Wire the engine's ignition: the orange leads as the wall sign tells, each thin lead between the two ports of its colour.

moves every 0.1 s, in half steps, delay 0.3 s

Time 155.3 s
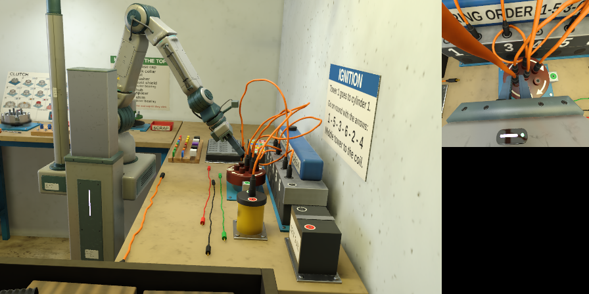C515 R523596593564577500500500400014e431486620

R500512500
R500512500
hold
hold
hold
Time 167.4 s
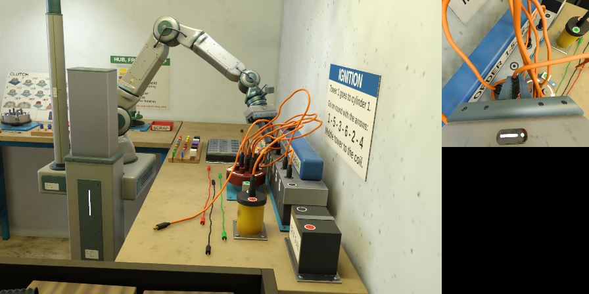C515 R549584584536579450420499441014e454496639

R510504486498498498500
hold
R500500500
hold
hold
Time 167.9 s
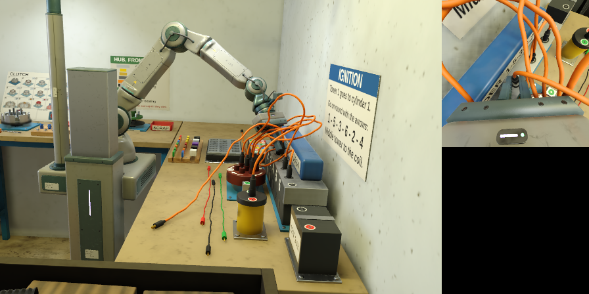C515 R555585576539577449421500439014e460499637

hold
hold
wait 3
R500506502
R501512504
R502514502
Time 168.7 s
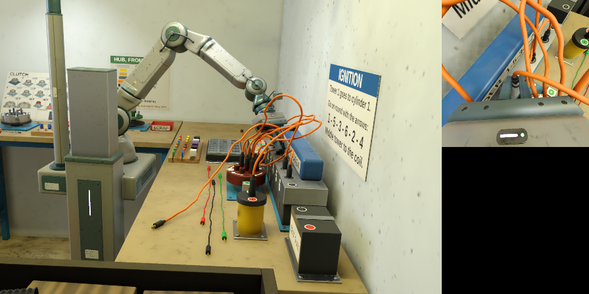C515 R555586576539577449421500439014e460499637

R502512500
R500512500
R498512500e503504495
R500512500
R502514500
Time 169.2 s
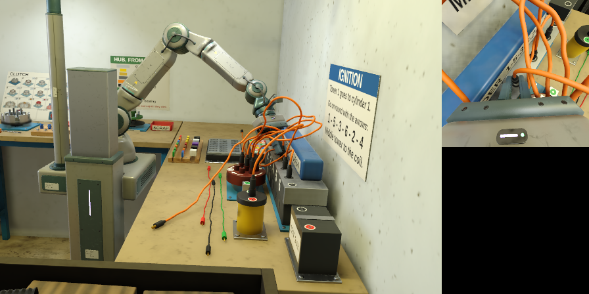C515 R555589577539577449421500439014e461501637

hold
hold
hold
hold
hold
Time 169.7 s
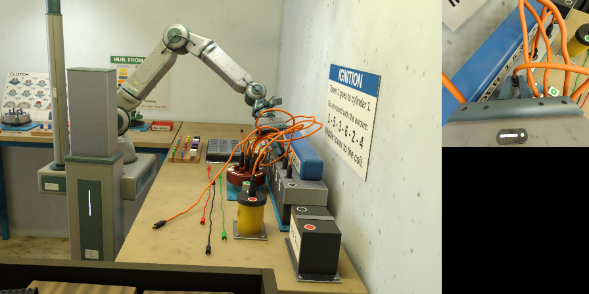C515 R555590577539576448421500439014e462501637

R502518500
R502528500
R502530500
R502534500
R502534500
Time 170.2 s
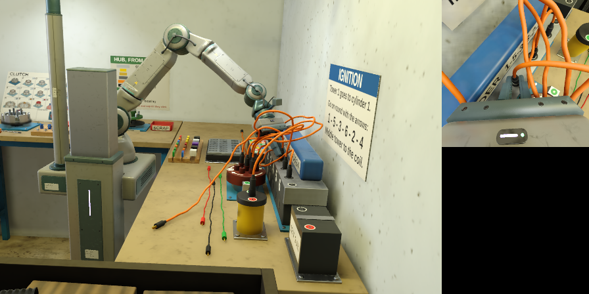C515 R555591577539576448421500439014e462501637

hold
hold
hold
hold
hold
